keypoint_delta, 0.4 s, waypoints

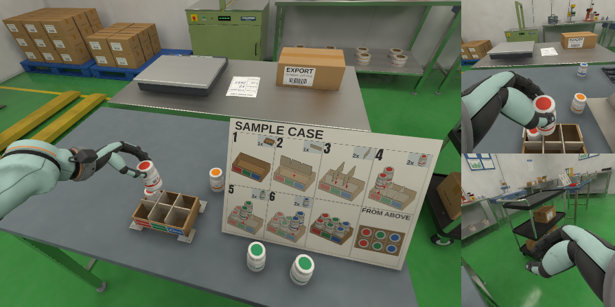R 501 398 226, -4 57 82, 100 0 5, 14, tips 12 26 104, 18 53 106, 4 52 105. L -222 379 358, 65 76 8, 12 1 -99, 32, tips 14 -16 104, 18 -60 106, 3 -61 105. Base. Head 20 36. Camera 569, -4 70 72, 100 5 0

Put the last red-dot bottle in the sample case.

R501500500495500500504500500t500500500m500500500 L454549446496501555480502522t502478494i499513497m500508498 B500500501
